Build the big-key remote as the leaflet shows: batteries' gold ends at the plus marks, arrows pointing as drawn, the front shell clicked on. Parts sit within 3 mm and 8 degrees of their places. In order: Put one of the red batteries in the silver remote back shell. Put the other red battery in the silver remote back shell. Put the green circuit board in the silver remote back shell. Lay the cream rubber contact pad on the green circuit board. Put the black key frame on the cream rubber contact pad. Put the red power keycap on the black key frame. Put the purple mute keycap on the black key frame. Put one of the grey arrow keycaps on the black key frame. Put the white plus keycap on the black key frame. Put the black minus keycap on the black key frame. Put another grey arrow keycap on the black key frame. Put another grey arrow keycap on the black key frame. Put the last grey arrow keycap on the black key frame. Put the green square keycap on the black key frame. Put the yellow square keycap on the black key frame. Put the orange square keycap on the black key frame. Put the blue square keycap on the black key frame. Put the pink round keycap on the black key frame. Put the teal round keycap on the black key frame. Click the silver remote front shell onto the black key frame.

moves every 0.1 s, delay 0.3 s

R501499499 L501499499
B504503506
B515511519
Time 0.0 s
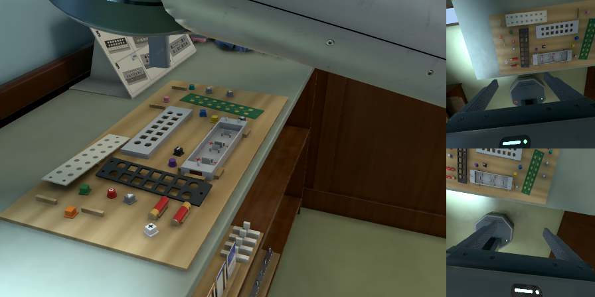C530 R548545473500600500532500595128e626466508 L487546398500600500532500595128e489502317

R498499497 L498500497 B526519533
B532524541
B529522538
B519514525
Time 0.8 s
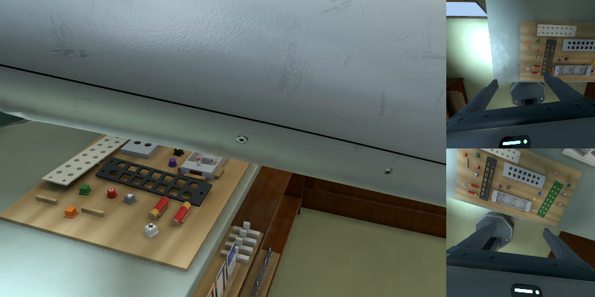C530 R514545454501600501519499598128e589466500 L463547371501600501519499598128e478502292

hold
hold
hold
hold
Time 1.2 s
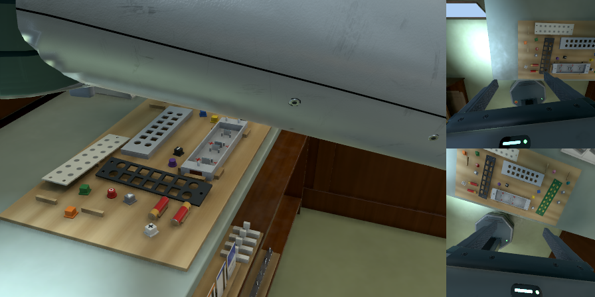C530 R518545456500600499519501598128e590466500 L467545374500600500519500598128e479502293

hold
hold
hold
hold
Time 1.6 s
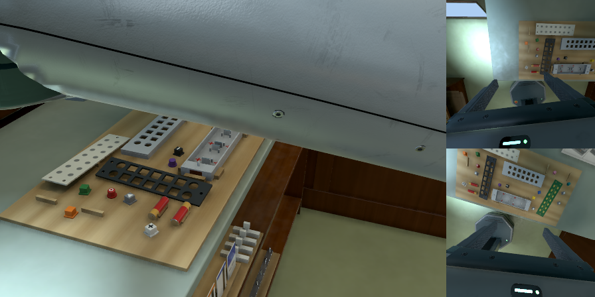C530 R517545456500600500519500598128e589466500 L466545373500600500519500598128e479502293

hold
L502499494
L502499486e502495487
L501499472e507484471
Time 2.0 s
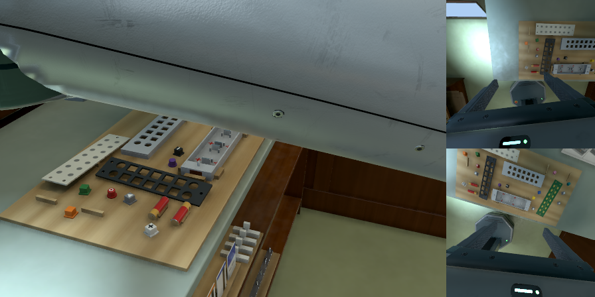C530 R517545456500600500519500598128e589466500 L466546373500600500519500598128e479502293

L501499460e511478459
L502499451e512484452
L503499447
L502499446
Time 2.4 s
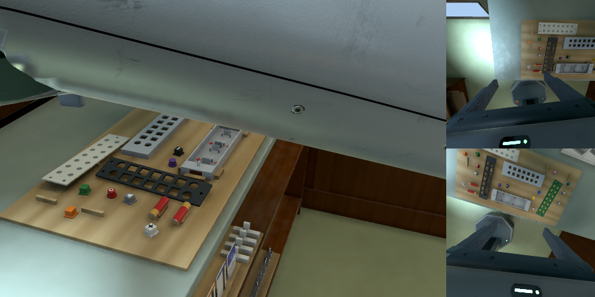C530 R517545456500600500519500598128e589466500 L466546368500600500519500598128e480500288

L502499446
L502499446
L502499446e515506454
L502499446e520497455
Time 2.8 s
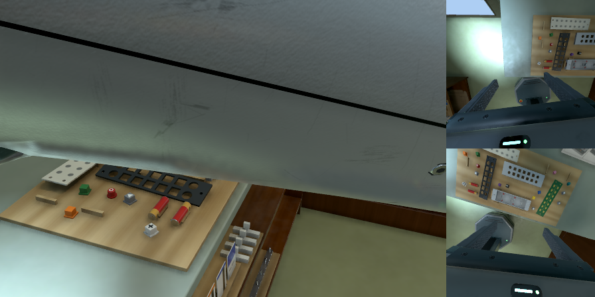C530 R517545456500600500519500598128e590466500 L466546351500600500519500598128e483496271

L502499446e523495455
L502499447e523499457
L502499450e521504461
L502499460
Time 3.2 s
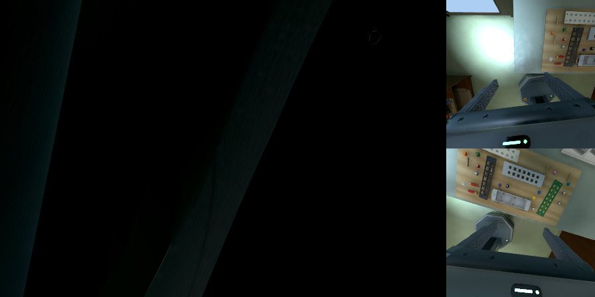C530 R517545456500600500519500598128e589466500 L466546333500600500519500598128e489498255

L502500471
hold
L501499493
hold
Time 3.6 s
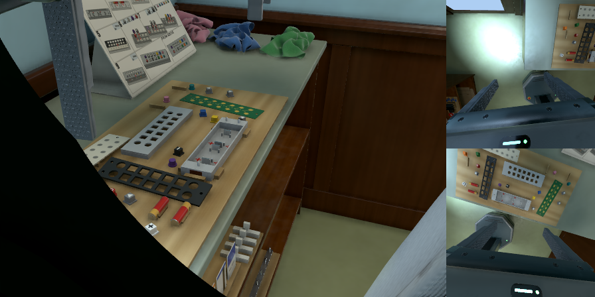C530 R517545456500600500519500598128e589466500 L466545317500600500519500598128e496498241

hold
hold
hold
hold
L502499499
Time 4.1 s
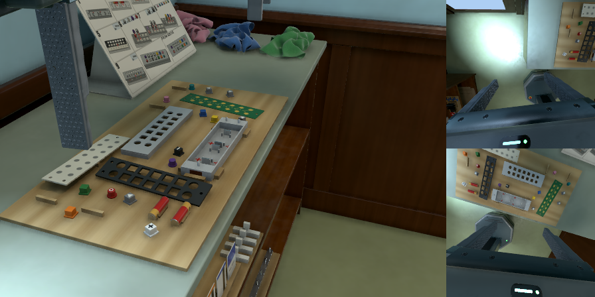C530 R517545456500600500519500598128e589466500 L466546314500600500519500598128e498499238

hold
hold
hold
L501499500
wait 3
R502499501
R502499504500501500500
R503498507500503501500
R504498510500504501500
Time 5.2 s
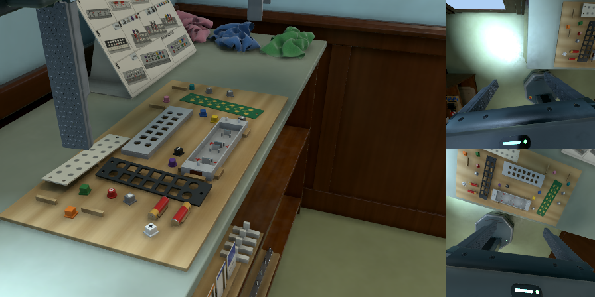C530 R517545456500600500519500598128e589466500 L467545314500600500519500598128e498499238

R505498513499505502500e512505505
R507498516499506502500e515506506
R508498519499507502500e518507507
R509499522499508502500e519510509
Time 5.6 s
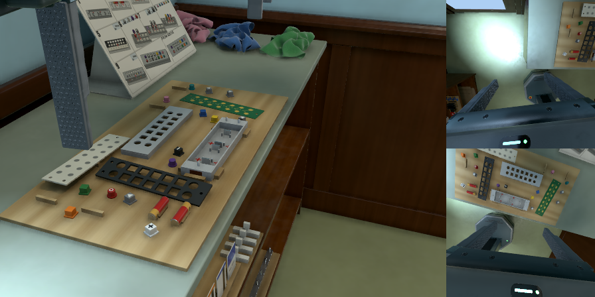C530 R518545458499600500522500598128e591467501 L466545314500600500519500598128e498499238

R510500524499509502500e521512510
R512501526498510502500e523515511
R513502526498510502500e525517511
R514504527497511502500e526520512
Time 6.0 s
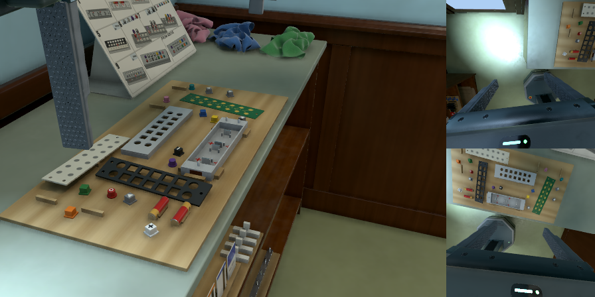C530 R520544464497600498529503596128e598470504 L467545314500600500519500598128e498499238

R514506527496511502500e526523512
R515509526496512502500e526527513
R515512525495511502500e525530513
R515515523495511501500e523533513
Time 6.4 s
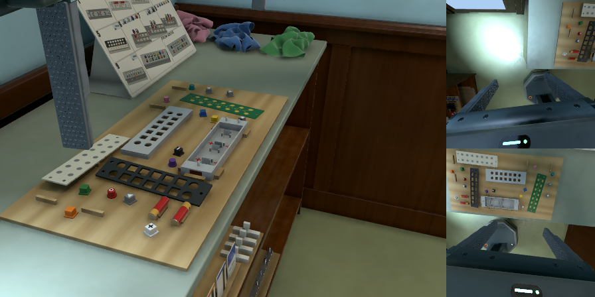C530 R524546474494600495542507591128e610478509 L467545314500600500519500598128e498499238

R513517520494511501500e520535512 L501499499
R512520517493510501500e517540512
R510523513493509501500e514541511
R508526509492509500500
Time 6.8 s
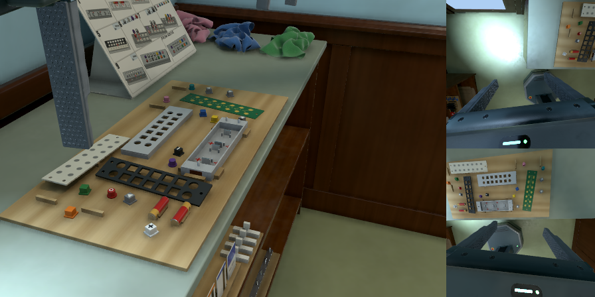C530 R529549482490599491552513584128e617487513 L467545314500600500519500598128e498499238

R505528504492508500500
R501529500492506499500e499546509
R498530495492504499500e493547508
R494530491492503499500e489549508
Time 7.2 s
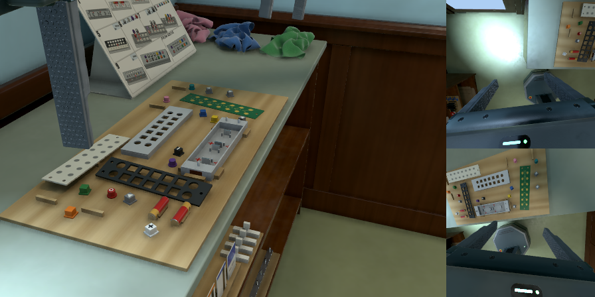C530 R532557487488598483561521576128e623502517 L467545314500600500519500598128e498499238

R491530485492502499500
R487529480492501498500e476552505 Le499501501
R484528476493499498500e468552503
R480524472494497498500e462550501
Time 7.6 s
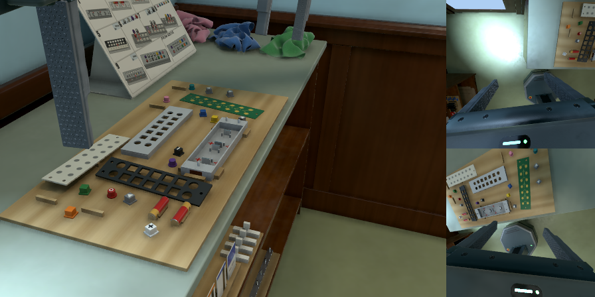C530 R531567486487596474566528570128e622518520 L467545314500600500519500598128e498499238

R477521469496496498500e458544499
R475518465497495498500e454537497
R474516463498494499500e452531495
R473512462499493499500e449526493
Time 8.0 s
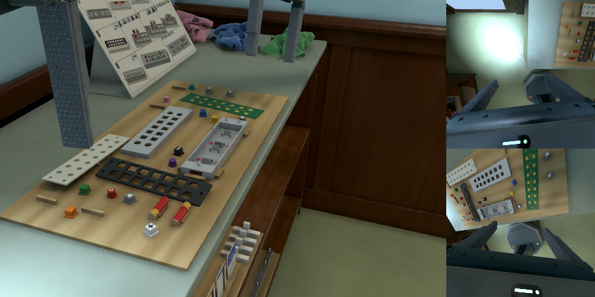C530 R526577480489593465566533567128e614534521 L467545314500600500519500598128e498499238

R473509462500492499500e447520491
R474506461502492499500e445514489
R474503461503492499500e445507488
R476501462504492499500e445503486
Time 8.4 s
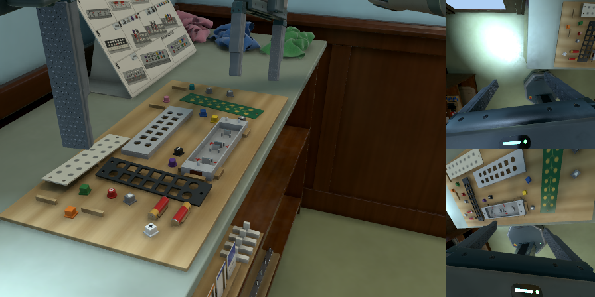C530 R517583468494592462563534570128e598545520 L467545314500600500519500598128e498499238

R476498464505492500500e447498485
R478497465506492500500e449495484
R480495467508492501500e451492483
R481494469508492501500e453489482
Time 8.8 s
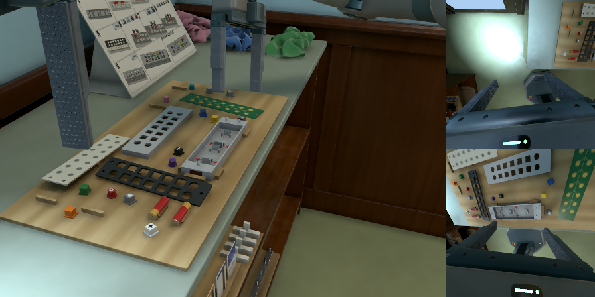C530 R507585455499593464556530577128e580549516 L467545314500600500519500598128e498499238

R482492472509492501500e454483481
R484492475509493501500e458482481
R486491478509494501500e463482482
R487491480509494502500e466481482
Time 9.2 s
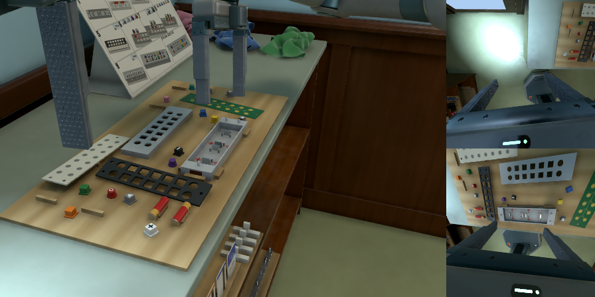C530 R500584444502596472548524584128e563546511 L467545314500600500519500598128e498499238

R488491483509495502500e470481483
R489491485509496502500e472480483
R491491487508496502500e476481484
R492492489507497502500e479483485
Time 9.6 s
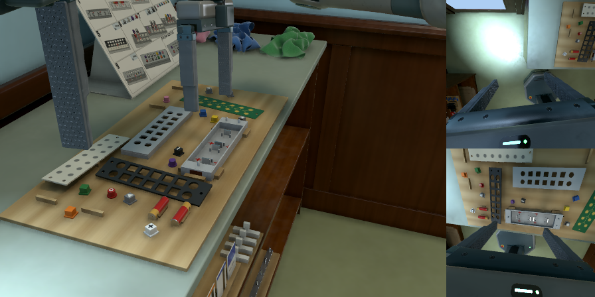C530 R494582436503598482541515590128e550540505 L466545314500600500519500598128e498499238

R493492491506497502500e484485489
R495494493506498502500e485486489
R496494494505498502500e488488492
R497494495504498501500
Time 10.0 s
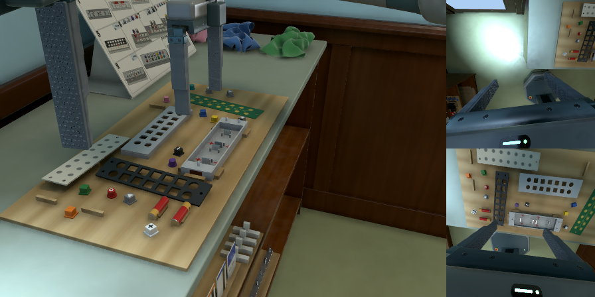C530 R491579432502600493537506593128e542533500 L466545314500600500519500598128e498498238

R498496497
hold
hold
hold
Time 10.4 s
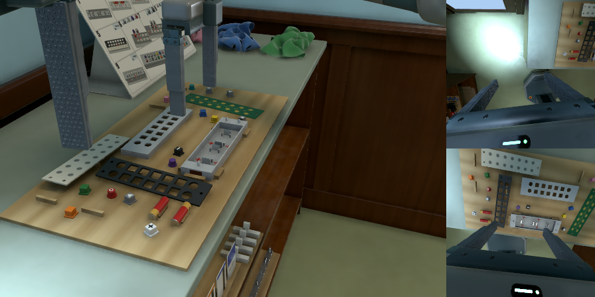C530 R488577429500600499534501594128e537528497 L466545314500600500519500598128e498499238

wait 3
R502498500
hold
hold
R502499499
hold
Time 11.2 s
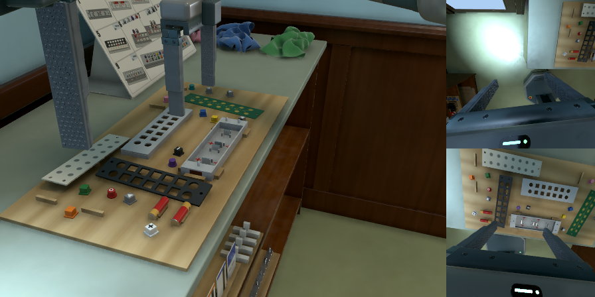C530 R488577429501600500534500594128e537528496 L467545314500600500519500598128e498499238

hold
R501499500
R500500499500502501460
R499505495500507501460e497493497 Le498501502
R497510488501515500460e492491493
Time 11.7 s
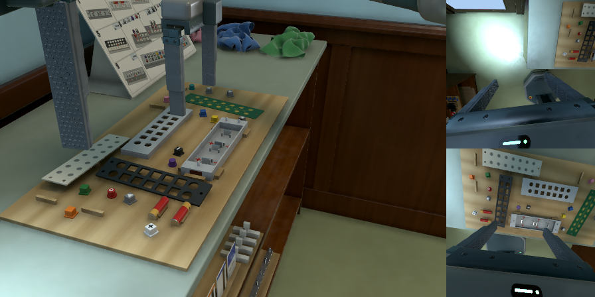C530 R489577429500600500534500594128e537528496 L467545314500600500519500598128e498499238

R493516478501527500460e485495487
R490521469500538500460e478504480
R487524463500546500478e473510474
R487525460500551500500e472512471
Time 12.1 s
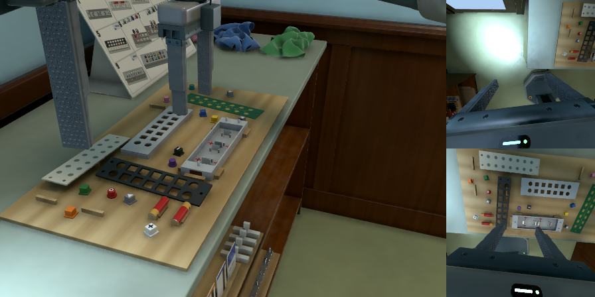C530 R488579426500600500544500590067e536526496 L467545314500600500519500598128e498499238

R486525458500553501500
R486523458500554501500
R486522458500554501500
R487521460500551501500
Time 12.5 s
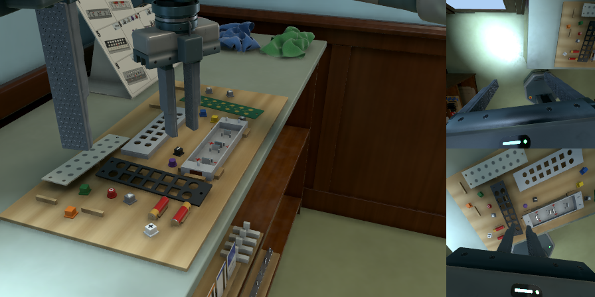C530 R483587414501600500583499555030e528528488 L466546314500600500519500598128e498499238

R489521465500545501500
R491519471500537501500
R494515479500526501500
R496510487499517501500
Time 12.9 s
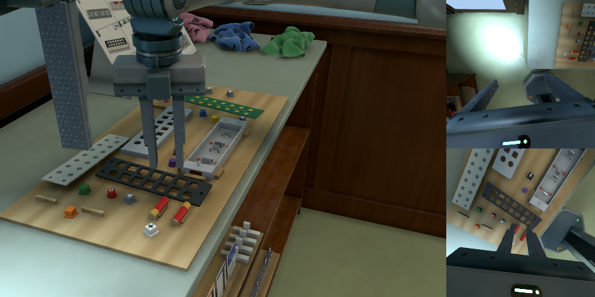C530 R478595400501600501600499497030e518532476 L466545314500600500519500598128e498499238

R498505494499509501500
hold
R501500500500501500500
hold
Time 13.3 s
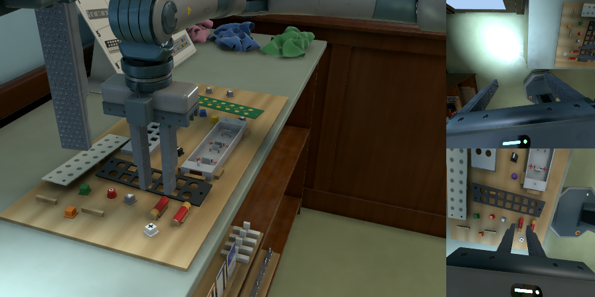C530 R475600393500600501594500467030e514536469 L466545314500600500519500598128e498499238

hold
hold
hold
hold
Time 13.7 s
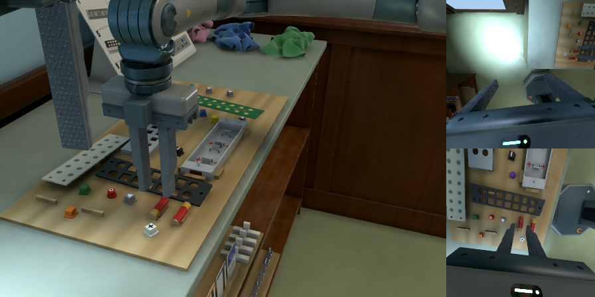C530 R475601393500600501594500465030e514537468 L466545314500600500519500598128e498499238

R501499501
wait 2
R501510501
R501520501
R501525501
R501521501
R501514501
R501509501
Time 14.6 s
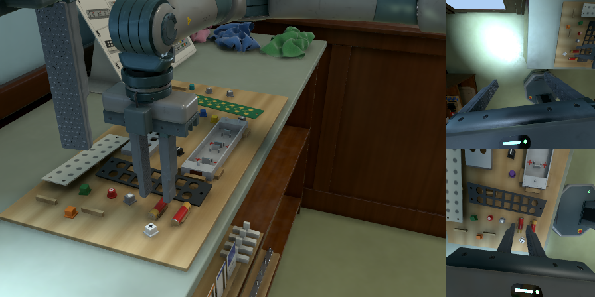C530 R475605393501600501594500465030e514538468 L467545314500600500519500598128e498499238

hold
R501501500
hold
R501499500499500500479
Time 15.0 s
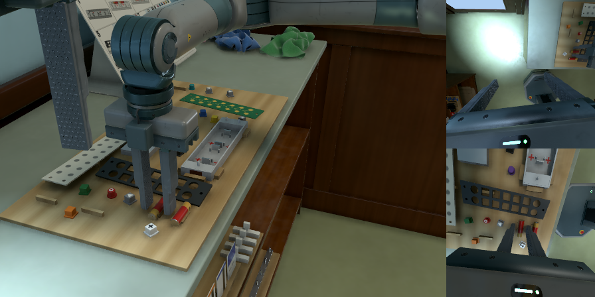C530 R475610393501600501594500465030e514542468 L466545314500600500519500598128e498499238

hold
hold
hold
R501496501
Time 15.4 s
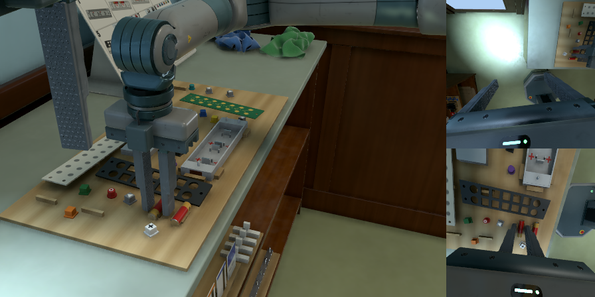C530 R475610393501600500594500465013e514542468 L466545314500600500519500598128e498499238

R501492500500500501495
R501485500
R501479500
R503477504
R506480510
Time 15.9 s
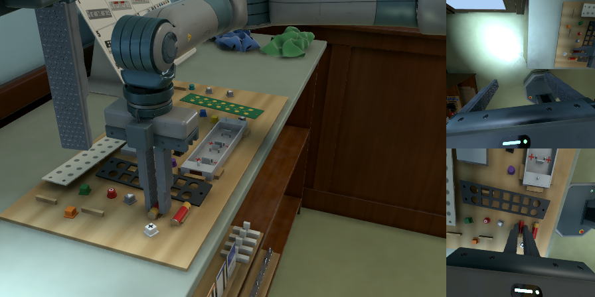C530 R475609393500600500594500465013e514542469 L466545314500600500519500598128e498499238

R511485521500500499500
R517489535
R523494548
R527497557e537497548
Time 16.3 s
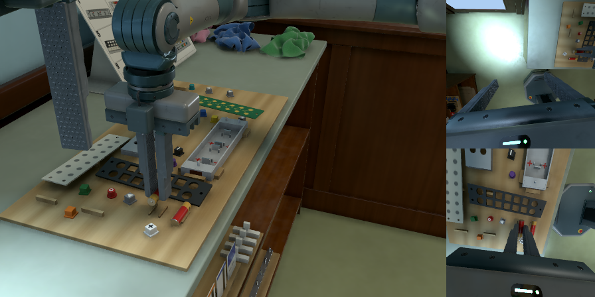C530 R476603394500600500594500465013e515538470 L466545314500600500519500598128e498499238

R530499561e542496549
R530499562
R529500558
R525501550
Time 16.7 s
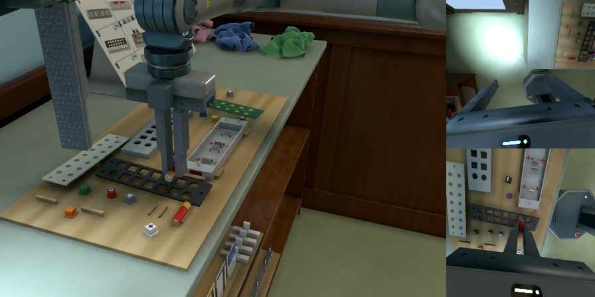C530 R482600408500600500594500465013e524537483 L466545314500600500519500598128e498499238

R520502539
R514504528501499500500
R509506517
R505507509
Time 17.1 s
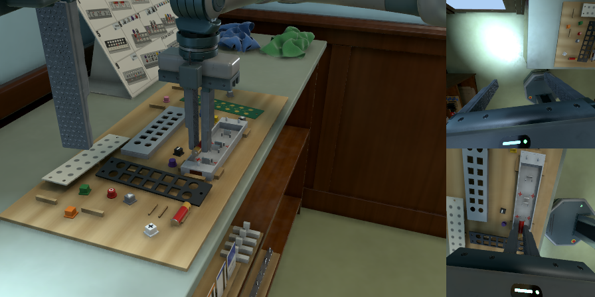C530 R492600428500600500594500465013e540536498 L467545314500600500519500598128e498499238

R502507503
R501506501
R501504500
R501502500
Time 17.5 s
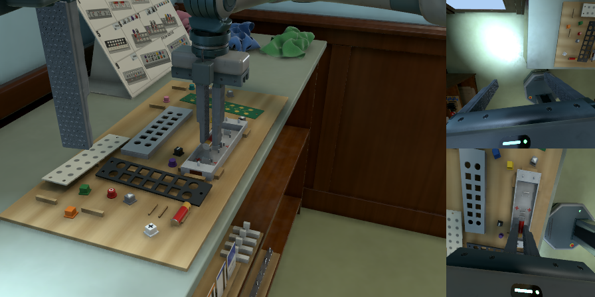C530 R495602435500600500594500466013e546537503 L467545314500600500519500598128e498499238

hold
hold
hold
R501501500
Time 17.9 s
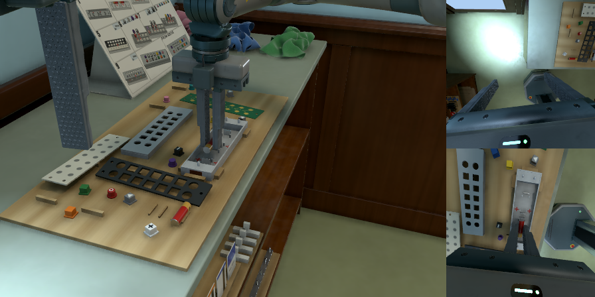C530 R495604436500600500594500466013e547538503 L466545314500600500519500598128e498499238

R501502500
R501504500
R501504500
R501504500
R501504499
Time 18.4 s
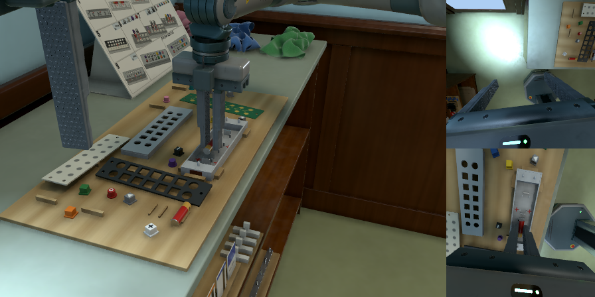C530 R496605436500600500594500466013e547538503 L467545314500600500519500598128e498499238

R501504499
R501504500
R500504500
R500503500
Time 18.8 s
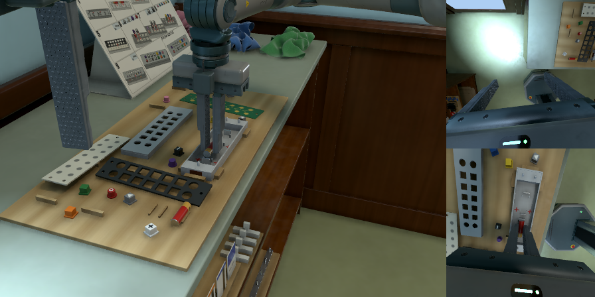C530 R496607436500600500594500466013e547539503 L467545314500600500519500598128e498499238

R501503500
R501503500
hold
hold
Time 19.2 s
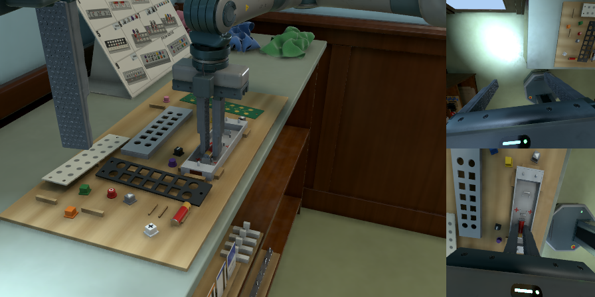C530 R495608436500600500594500466013e547540503 L467545314500600500519500598128e498499238

hold
R501500499500501500514
R501500499500500500508
hold
R501499500
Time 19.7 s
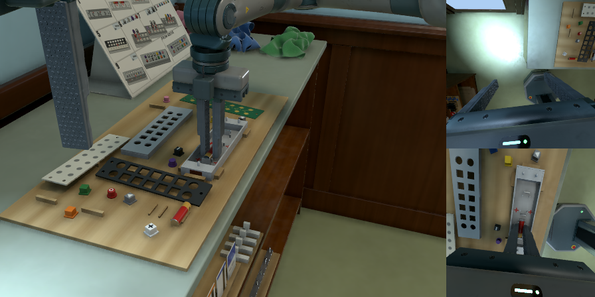C530 R495609436500600500594500466013e547540503 L467545314500600500519500598128e498499238

R501497500
R501491500
R501484500
R501476500
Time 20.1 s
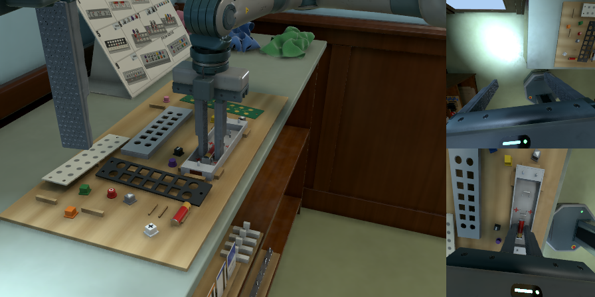C530 R495609435500600500594500466021e547540503 L467545314500600500519500598128e498499238

R500471499e497482500
R499474493e492486496
R497481485500501500509e486490491
R494489470e475497482
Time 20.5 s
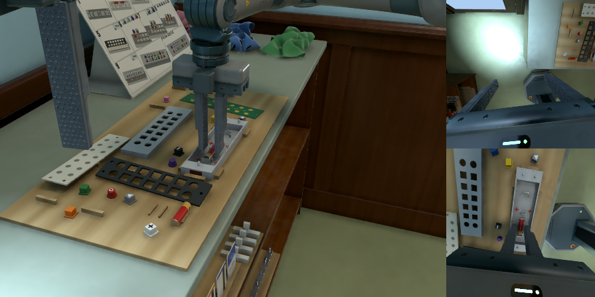C530 R495604436500600500594500466021e547537503 L467545314500600500519500598128e498499238

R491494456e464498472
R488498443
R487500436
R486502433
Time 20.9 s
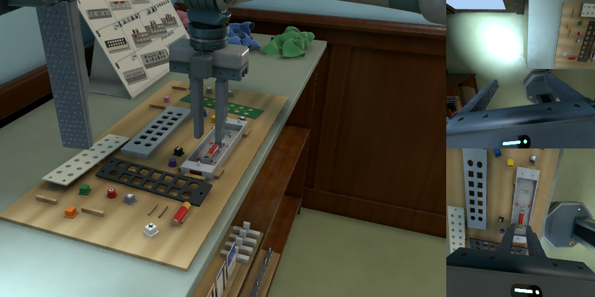C530 R494598431500600500594500466030e543534501 L467545314500600500519500598128e498499238

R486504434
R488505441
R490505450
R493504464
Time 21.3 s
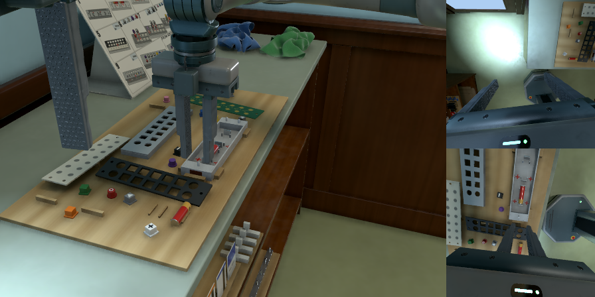C530 R489598408501600501594500465030e523535482 L466545314500600500519500598128e498499238

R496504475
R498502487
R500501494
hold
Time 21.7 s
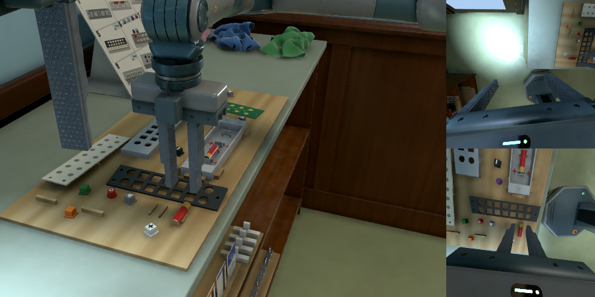C530 R485600393501600501594500465030e516537472 L466545314500600500519500598128e498499238

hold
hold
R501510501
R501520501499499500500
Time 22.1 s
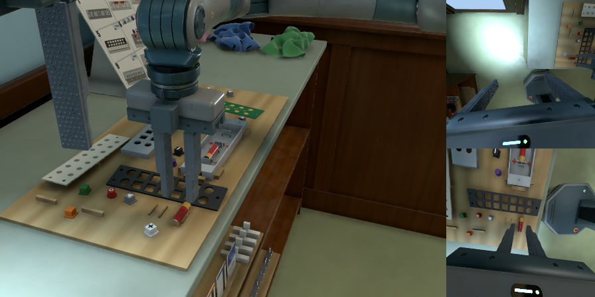C530 R485601390500600500594500465030e514537469 L467545314500600500519500598128e498499238

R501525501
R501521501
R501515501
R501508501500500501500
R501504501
